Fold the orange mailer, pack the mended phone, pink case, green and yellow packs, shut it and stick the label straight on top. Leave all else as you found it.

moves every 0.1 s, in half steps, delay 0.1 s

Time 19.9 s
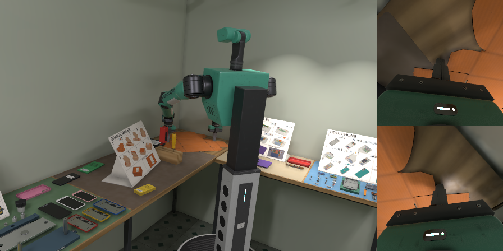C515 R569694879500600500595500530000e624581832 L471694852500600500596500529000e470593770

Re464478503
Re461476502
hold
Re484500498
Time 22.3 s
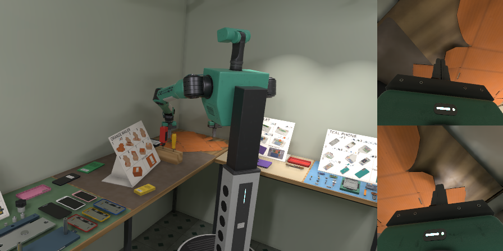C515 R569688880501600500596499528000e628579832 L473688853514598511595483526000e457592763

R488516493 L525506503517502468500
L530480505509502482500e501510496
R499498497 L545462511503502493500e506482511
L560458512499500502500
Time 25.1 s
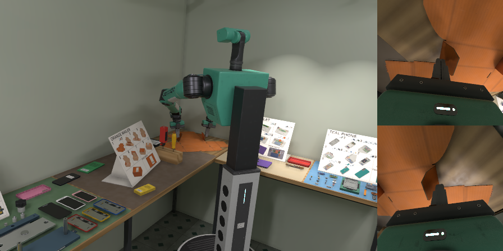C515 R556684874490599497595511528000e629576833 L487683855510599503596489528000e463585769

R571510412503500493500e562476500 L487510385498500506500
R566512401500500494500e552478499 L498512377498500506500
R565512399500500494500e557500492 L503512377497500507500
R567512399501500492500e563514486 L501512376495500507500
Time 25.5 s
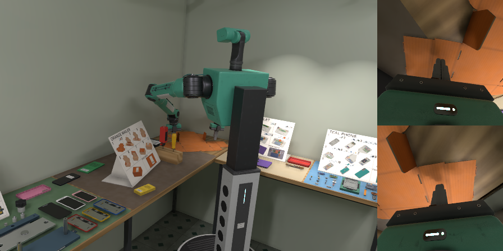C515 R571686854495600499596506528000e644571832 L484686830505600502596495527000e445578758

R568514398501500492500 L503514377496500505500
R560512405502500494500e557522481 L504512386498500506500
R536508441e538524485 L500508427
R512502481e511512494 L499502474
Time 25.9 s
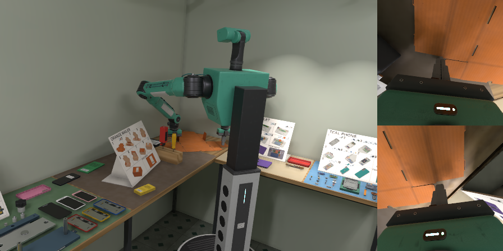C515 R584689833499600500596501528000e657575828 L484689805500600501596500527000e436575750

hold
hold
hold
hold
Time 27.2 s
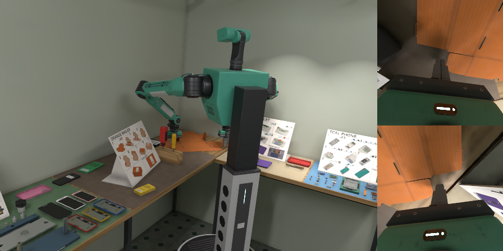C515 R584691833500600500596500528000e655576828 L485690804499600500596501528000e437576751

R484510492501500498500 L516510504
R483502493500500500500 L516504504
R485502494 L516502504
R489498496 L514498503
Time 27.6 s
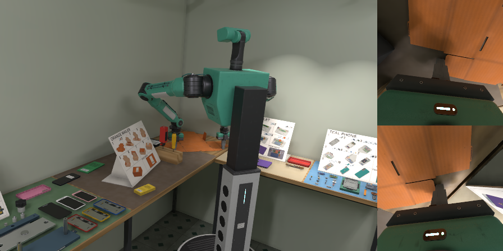C515 R582694831504600501596496528000e650579829 L487693805496600499596504528000e440579754

R493490497 L512492502
R491478496501500498500 L512478502499500502500
R486464492502500494500 L514466501498500506500
R480456490504500491500e470478512 L523458502499500508500
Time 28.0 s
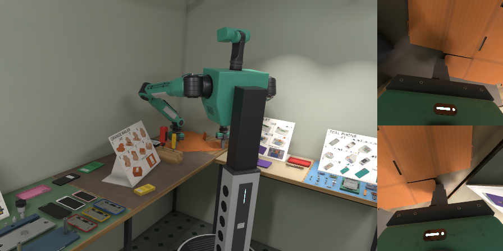C515 R581692831507600502596493528000e649577830 L487691806493600498596507528000e441577755

R476456489504500489500e458478514 L528456505498502512500e527472534
R468460488502498488500 L534460507496502511500
R470468488501498492500 L534468507497500507500
R495488496498500510500 L509488499504500489500
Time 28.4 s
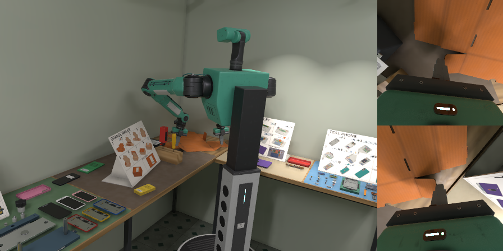C515 R577683830516599505595483527000e643573832 L491683806484599495595517527000e445571760

R526508506492500527500 L478508489510500469500
R537524510492500527500 L465528484513500456500
R528532506495500519500 L474536490516500448500e437542413
R509536499 L491540495516500448500
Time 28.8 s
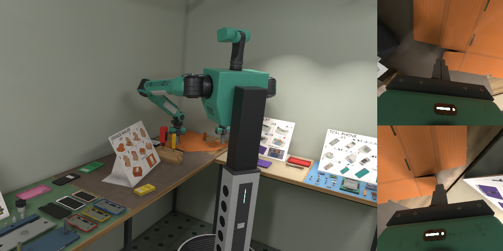C515 R580684831504600501596496528000e653574829 L489684806501600500596499528000e436574751

R491530495 L511532504516500453500
R489516496 L522508509513500466500
L529480509507500481500
L545460511
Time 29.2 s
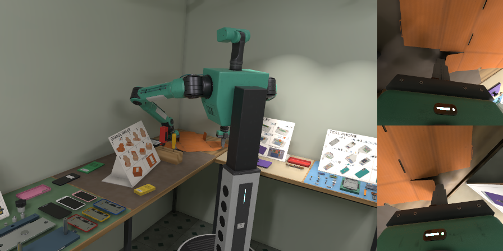C515 R581691831501600500596499528000e653578828 L489690806535593510590464525000e429584737

L559458514500500500500e516478536
R497500497 L570472519495500513500e537474566
R499500497500500504500 L579488522494500521500e559484585
R498502499504500523500e532500489 L574510520495500519500e563500576
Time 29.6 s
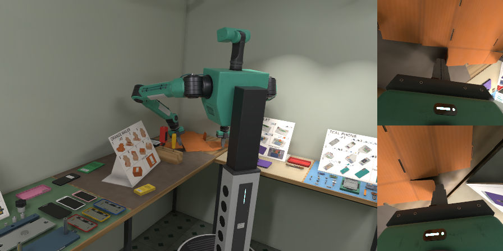C515 R580691831500600500596500528000e654578828 L502683810531595509591468526000e436579749

R496502499507498542500 L563526516496500516500e563512563
R497500497503496548500 L550540511498500510500
R496498494498496544500 L540546507500500506500
R487486495496498533500 L521534502
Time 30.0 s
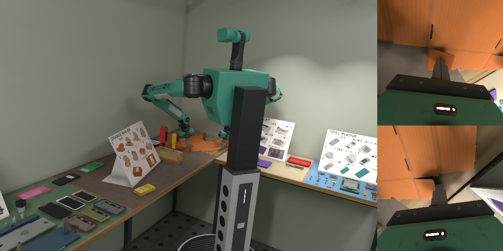C515 R580692831471596502591527530000e668580822 L515690813521598506594478527000e448584759

R475474492497498518500 L504516500
R459464489
R446460483501500498500e467492517
R433472480503502486500
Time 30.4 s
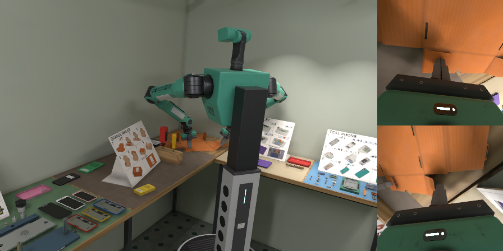C515 R574686829460592501587538530000e668578823 L516691814520598506594479527001e449584760

R422490474504502478500
R426510476506502479500
R435526479504502484500
R451542483502502490500e424532509
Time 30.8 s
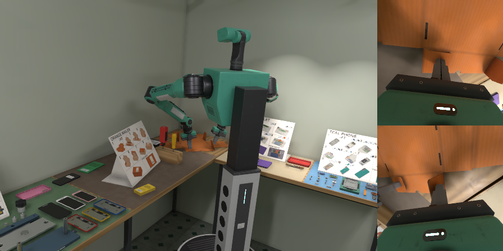C515 R559685825473596504592525530000e649583828 L516691814520598506594479527001e449584760

R463548486500500494500e437532503 L503516499500500500500
R479530492e466520500
R498504499499500497500 L499510497500500500500
R516480502491500490500 L481482495498500506500
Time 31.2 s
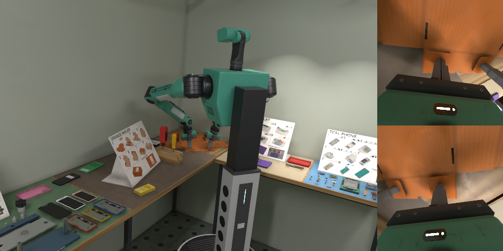C515 R552692823478597505593520530000e641587829 L516691814519598506594480527000e449584760

R542454508483502483500 L455454489495500513500
R570450514489502485500e540448507 L426450482498500512500e462448483
R587466512498500489500 L413466481498500510500e459458473
R575488484501500492500 L433486519497500514500e497484501
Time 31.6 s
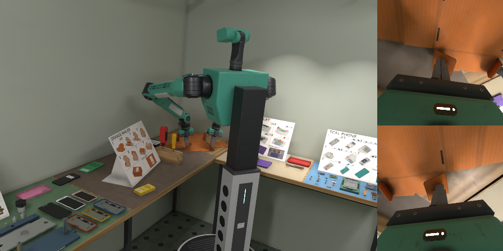C515 R563685826488599497595513527000e649577830 L504684812512599504595488528000e441575756

R551504451500500494500 L461502562495500518518e541504537
R526518437502500494500 L496512582494500515500e567518554
R507524438504500495500 L523516580496500509540e574528552
R481526454510500497500 L540516569e574532546
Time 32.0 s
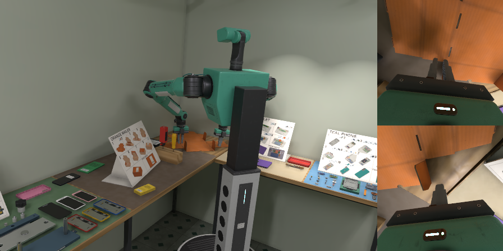C515 R573686815492600498596508528000e652580828 L498685825501600500596499528028e453577765

R467526474513500499500 L550516560501500503529e575534538
R475516486 L556516556e581536536
R491504495 L553518553e582538532
R500500500502500501500 L534522535e558534516
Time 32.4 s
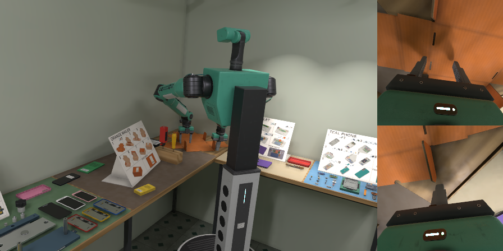C515 R568691811493600505596505528000e646584829 L508688837500600499596500528068e465583771

L511526511e531528503
L499530497e519526496
L497528497e519524496
L497530497
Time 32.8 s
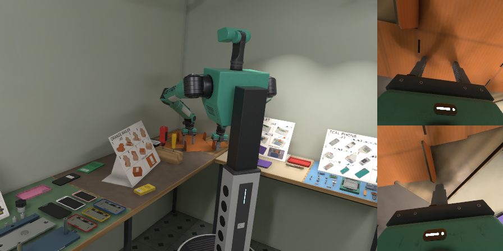C515 R568691811493600505596506528000e646584829 L512693841500600500596500528068e474588773

hold
hold
hold
hold
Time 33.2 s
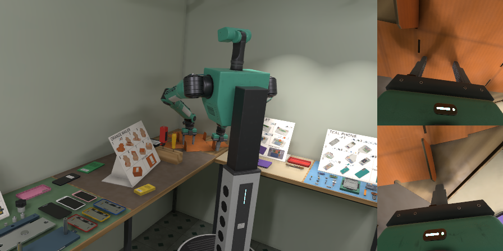C515 R568691811493600505596505528000e645584829 L512693841500600500596500528068e474588773

hold
R499500502
R499502504
hold
hold
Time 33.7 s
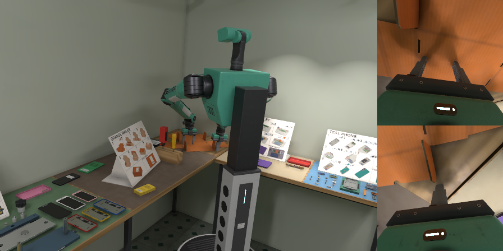C515 R568691811493600505596505528000e645584829 L512693841500600500596500528068e475588774

R496502511
R492504521
R491488522
R492470521
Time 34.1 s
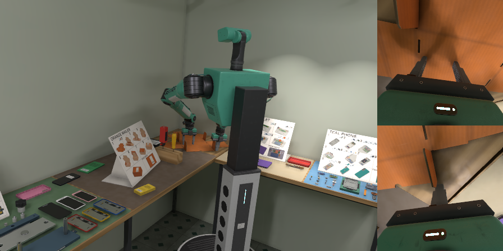C515 R567691814493600505596505528000e645584829 L512693841500600500596500528068e475588774

R493462519
R492458521
R490454531
R489456539
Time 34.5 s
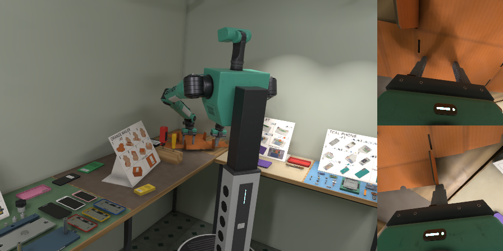C515 R566682818493600505596505528000e647578830 L512693842500600500596500528068e474588773

R483460549e497468507
R480468557e491474507
R479478565e489480506
R478488569e485490505
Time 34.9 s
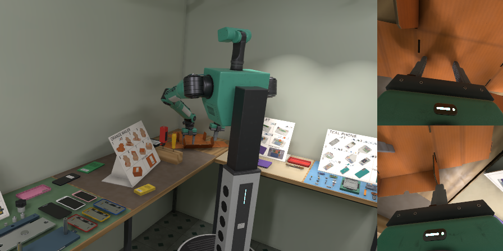C515 R563675827493600505596506528000e646574831 L512693842500600500596500528068e475588774

R479500565e481498504
R483510556e480504503
R485514544e482508502
R488512536500506500524e482508502
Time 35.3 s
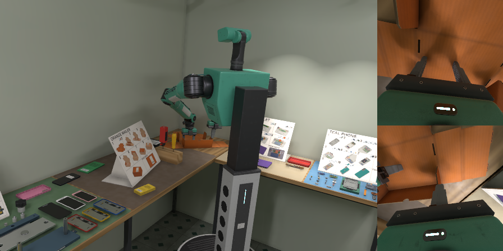C515 R559676841493600505596505528000e641573832 L512693842500600500596500528068e474588774

R484490552493538495500e471504504
R476470572489562489530e462496504
R475472570491532495500e459496506
R481484555496480500513
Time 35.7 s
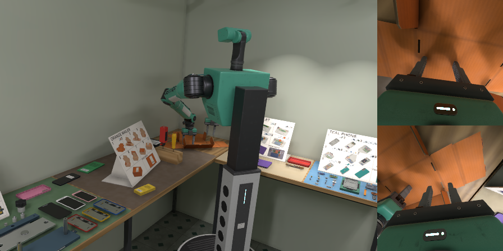C515 R556672853498600501600502500040e636573833 L512693842500600500596500528068e474588773

R487492544496442505500
R488498536497418507514
R487504534499410508500e484514498
R487506534501408509514e479514498
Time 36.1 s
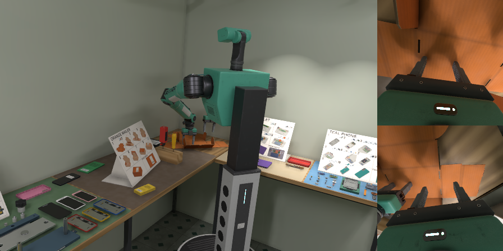C515 R553671863495600495585507553067e632575833 L512693842500600500596500528068e474588774

R487504534498408510500e475518497
R490504532498410510513e471520497
R491506533499408508500e468522494
R490506532499408508514e459520495
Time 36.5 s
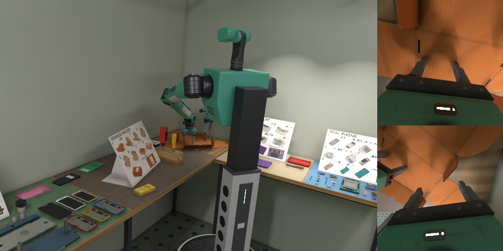C515 R551672870493599489530513594094e626579832 L512693842500600500596500528068e474588774

R489504534498408510500e453518493
R490504531499414508500e452518492
R495504519500446504500e469510492
hold
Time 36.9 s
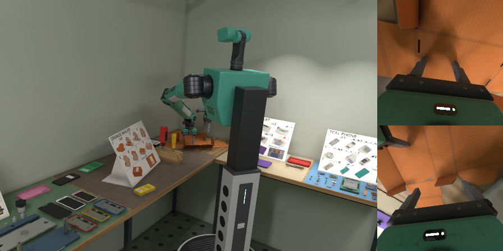C515 R549673876496599484473515595108e617582831 L512693842500600500596500528068e474588774

hold
hold
hold
R497500501500500500500
R498518499
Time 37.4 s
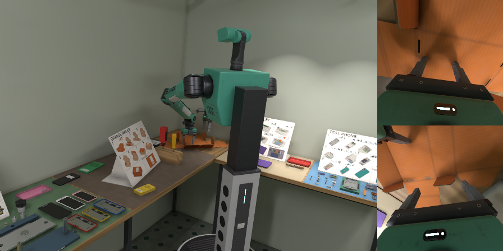C515 R550673877496599484472514595108e617582831 L512693842500600500596500528068e474588774

R499550497
R501574498
R499578497
R501550492
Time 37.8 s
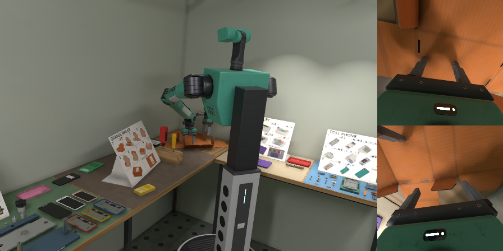C515 R550684876496599484472514595108e612591828 L512693842500600500596500528068e474588774

R504502484
R507470481e535470516
R507464483
R505464482498500499500
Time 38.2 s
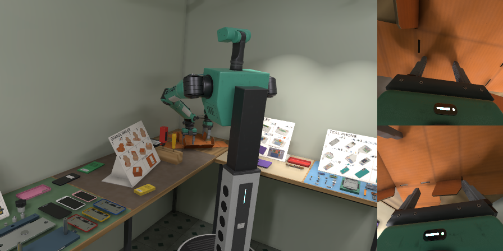C515 R550685873496599485472514595109e616589829 L512693842500600500596500528068e474588774

R504464478496500499500
R505466472494500498500
R507466466490500498500
R509470461490500498500
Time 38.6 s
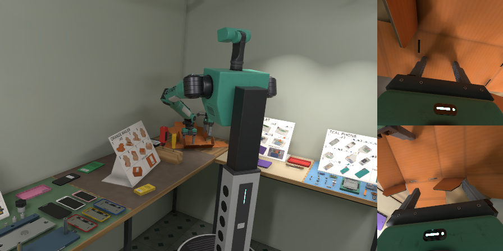C515 R552677868496598483473516595109e624582831 L512693842500600499596500528068e474588774

R513478456493500497500
R514488452493498497500e520490504
R514494452491498496500e519492501
R512500451491500496500e517498500
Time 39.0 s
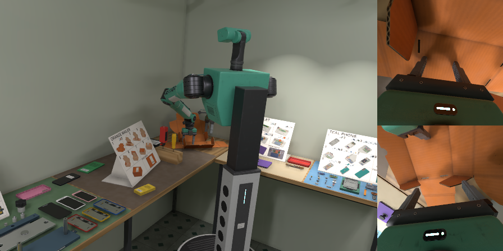C515 R554672859497598479473520594109e631579832 L512693842500600500596500528068e474588774

R511506455493500497500
R511512461493500497500
R510516469494500498500
R508520475
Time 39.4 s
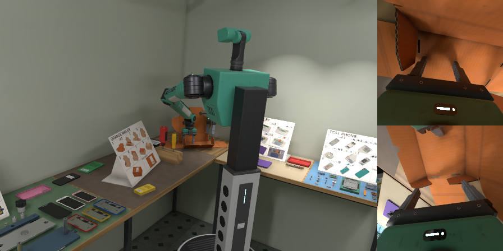C515 R556672852498597476473523594109e634579832 L512693842500600500596500528068e474588774

R506524479
R504522484
R502518494
hold
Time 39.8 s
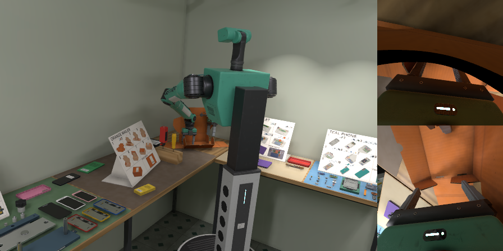C515 R557674847498597476473522594107e636580831 L512693842500600500596500528068e475588774

hold
L499492487501502498485
L502454477501502498469
L513430462506500500500e446434494
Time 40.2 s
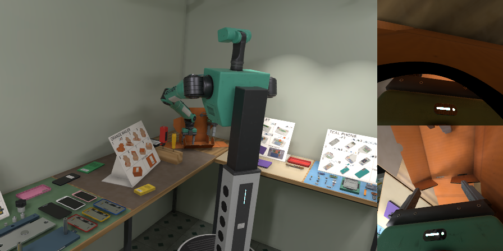C515 R557674847497597476473522594106e636580831 L512692840500600500596500528062e473588773

L524432438512500502478e445426492
R504520495 L536448413518500505500e454436491
R503524497 L544460399523500507482
L550470399523500507500
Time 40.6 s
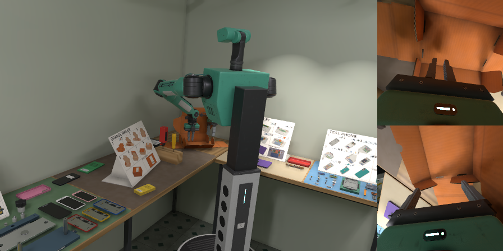C515 R557674847497597476473522594106e637579831 L517679828498600509596500527019e461573772

L558478411523500507500
L575494439523500507500e534514517
L595512464523500507500e569532533
L612522481522500509500e593548538
